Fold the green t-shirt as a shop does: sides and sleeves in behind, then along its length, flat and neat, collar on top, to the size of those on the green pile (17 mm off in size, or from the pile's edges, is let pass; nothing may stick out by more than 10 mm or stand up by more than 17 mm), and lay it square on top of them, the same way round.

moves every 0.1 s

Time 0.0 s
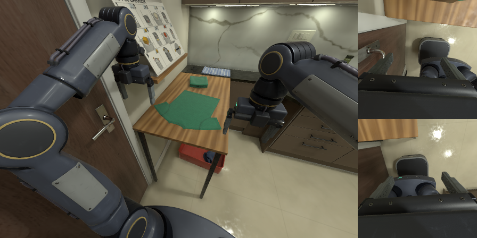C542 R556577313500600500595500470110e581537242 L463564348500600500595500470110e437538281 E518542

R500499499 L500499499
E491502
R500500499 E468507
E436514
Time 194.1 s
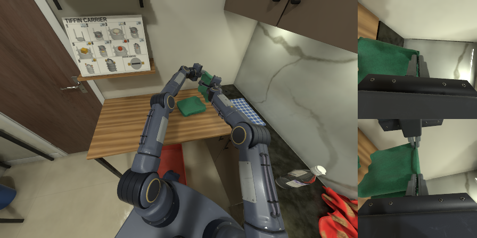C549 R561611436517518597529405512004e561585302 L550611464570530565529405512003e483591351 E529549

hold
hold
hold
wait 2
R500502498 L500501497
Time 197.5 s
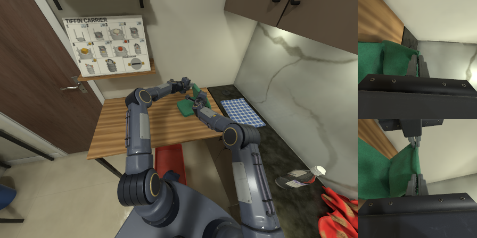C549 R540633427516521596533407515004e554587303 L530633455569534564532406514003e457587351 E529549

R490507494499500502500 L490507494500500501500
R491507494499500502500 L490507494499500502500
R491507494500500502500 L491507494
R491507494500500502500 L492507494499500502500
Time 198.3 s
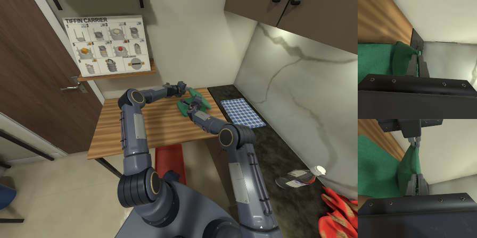C549 R532640424515525596538409517004e551589304 L522640451567537564536408516003e450587349 E529549

R493506495500500502500 L493506495
R493507495500500502500 L493506495500500502500
R494506496499500502500 L493507496
R494506496 L493506496499500501500
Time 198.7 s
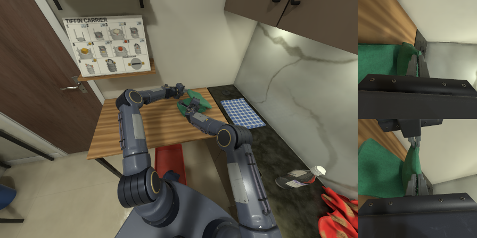C549 R529643423514526596541411518004e550590304 L518644450566540563538409517003e447587349 E529549

R495505495499500501500 L495505495499500501500
R495505495 L495504495
R495504496500500502500 L495505496500500501500
R495505496 L495505497
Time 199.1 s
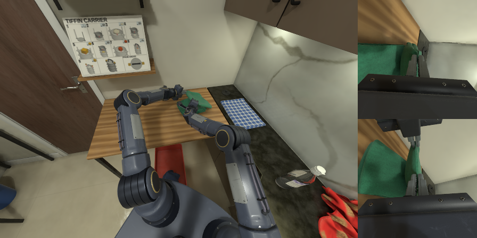C549 R527646421514527595543412519004e549591304 L516646449566541563540410518003e446587348 E529549

R496505496500500501500 L496504496500500502500
R496504496499500501500 L496503496
R497502497 L496503497499500501500
R498501498500500501500
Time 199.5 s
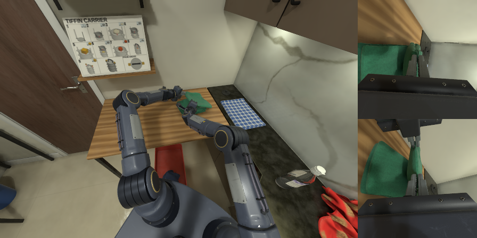C549 R525648421514528595544412520004e548592304 L514649448565543563541411518003e445587348 E529549

hold
hold
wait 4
L501498499
hold
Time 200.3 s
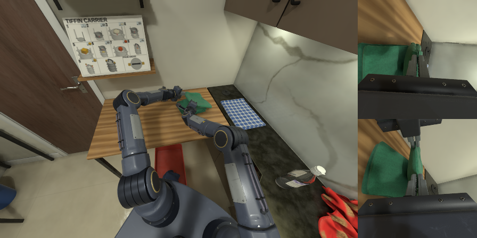C549 R525648421513528595544413520004e548592304 L514649448565543562541411519003e445587348 E529549

L500499499
hold
hold
R499500498 L499501498
R498502498500500501500 L497503497501501501500
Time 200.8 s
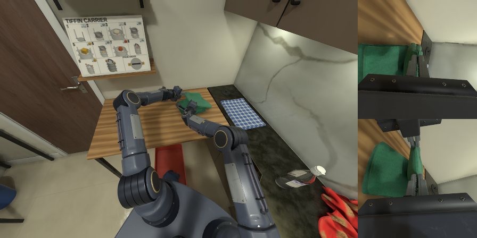C549 R524649420513528595545413520004e548592304 L513649448565543562542411518003e445588348 E529549

R497504497500500502500 L496504497
R496504497 L496504497500500501500
R496505497499500502500 L496504496
R495505496499500502500 L495504496499500501500
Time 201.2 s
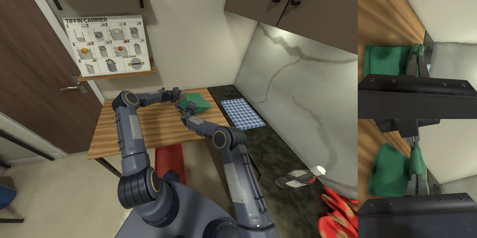C549 R522651420513529595547414520004e547593305 L511652447565544562543411518003e443589348 E529549

R495505496499500502500 L495505497499500501500
R495506496499500502500 L495505497500500502500
R495506497499500502500 L494507496
R494506496499500502500 L494507496499500501500
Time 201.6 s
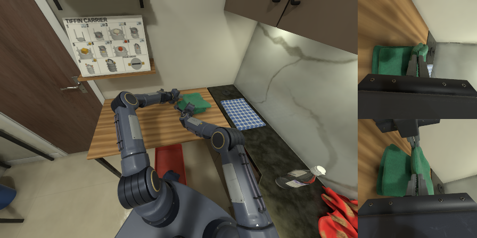C549 R520654419512531594549416522004e546595305 L509655446564546562545412519003e442589348 E529549

R494506496499500502500 L494507496499500502500
R495507496499500503500 L494506496
R495507496500500503500 L494507496500500502500
R494507496500500503500 L494507497499500502500
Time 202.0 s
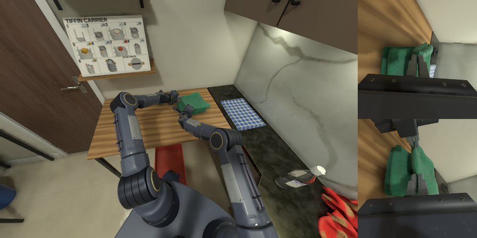C549 R517658418511533594553418523004e545596305 L506658445563548561547414520003e441590348 E529549

R494507496499500502500 L494507497
R495506497499500502500 L495506497499500502500
R495506497499500503500 L495506496
R495506496499500503500 L495505497499500502500
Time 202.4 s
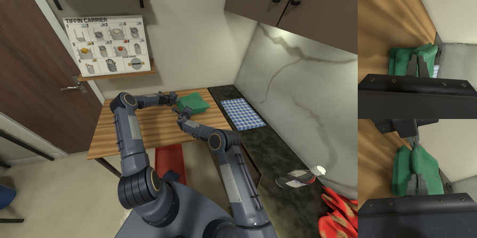C549 R515661417509535593556420524004e544599305 L504662445562550560549415521003e441590348 E529549

R496505496499500502500 L495505497499500502500
R496504497499500502500 L496504497500500502500
R496503497499500502500 L496504496500500502500
R496503497 L496504497499500502500
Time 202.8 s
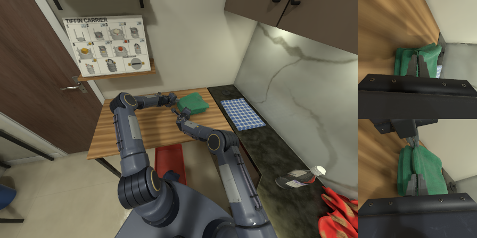C549 R513663416509536593558422525004e543600305 L502664444560553560551417522003e441590348 E529549

R497503496500499502500 L496503497499499502500
R498502497 L497501497
R499500498499500501500 L498500498500500501500
hold
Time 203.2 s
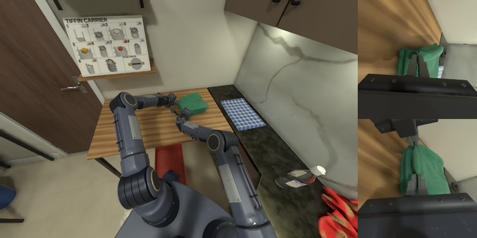C549 R512664416508537593559423526004e543600306 L501665444559554560552418522003e441590347 E529549

R500499498
hold
L500499498
R500499498
R498500497 L499500497
L498500497
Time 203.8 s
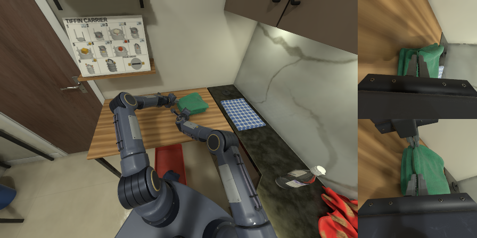C549 R511664416508537592559423526004e543600306 L500665443559554560552418522003e440590347 E529549

R498500497501500501500 L498499497499500501500
R498500497 L499499497
R498500497500500500515 L499500498500500500515
hold
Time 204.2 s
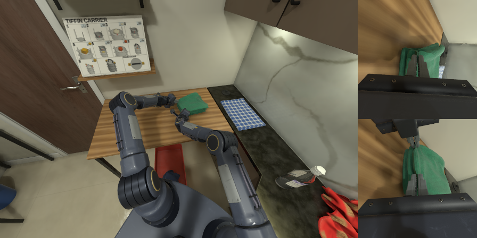C549 R510665415507537593559424526004e542600306 L500666443559555559553418523003e440589347 E529549

hold
hold
hold
hold
hold
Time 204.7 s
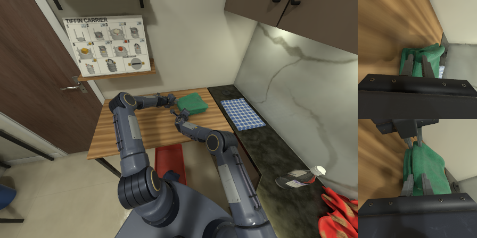C549 R510665415507537593559424526019e542600305 L499666443559555559553418523018e440590347 E529549

hold
L500498498
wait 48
R499499498 L499499498
R496499497 L496499497
R495499496 L495499496
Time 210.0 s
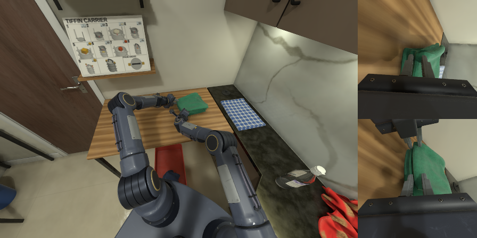C549 R509665415507537593559424526019e542601305 L498666442559555559553418523018e439589347 E529549

R496499496 L496499496
R496499496 L496499497
R495500496 L495499497
R494499496 L494498496
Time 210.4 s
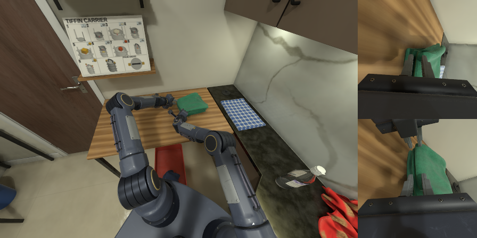C549 R507665414507537593559424526019e541600305 L496666441559555559553418523018e438589346 E529549

R493497495 L493497495
R492497495 L493497495
R492497495 L492498495
R492498495 L491498495
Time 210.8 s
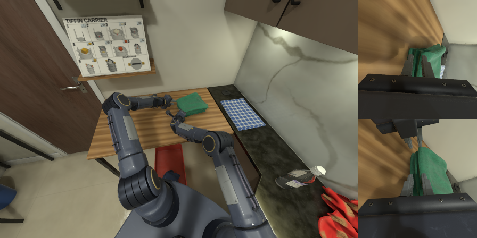C549 R503664412508537593559424526019e539600305 L492665440559555559553418523018e435588345 E529549

R492497495 L492497495
R493495495500500501500 L493494495499500501500
R494492495500500502500 L493492495499500502500
R495491496499500503500 L494491496499500503500
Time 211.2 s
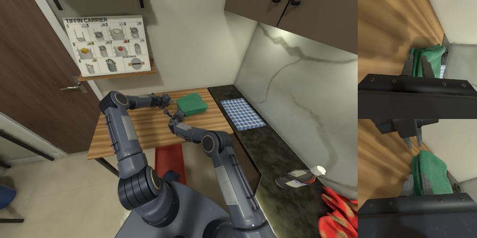C549 R500662411507537593561425526019e537599304 L489663438558556559554419524018e434585343 E529549

R494492496499500503500 L494491496499500503500
R494491496499500503500 L495492496499500503500
R494491495499500503500e503497500 L494491495499500503500
R494491496499500502500 L494491495499500503500
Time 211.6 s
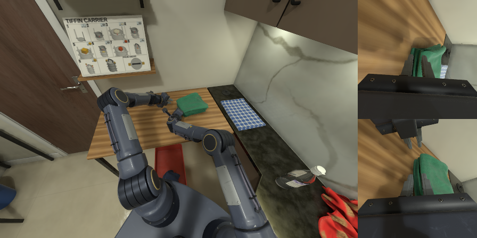C549 R497659409505539592564428527019e538596304 L486660437555560558558422525018e436580341 E529549

R495492496499500502500 L495491496499500502500
L497495497
R499498498 L499498498500500501500
hold
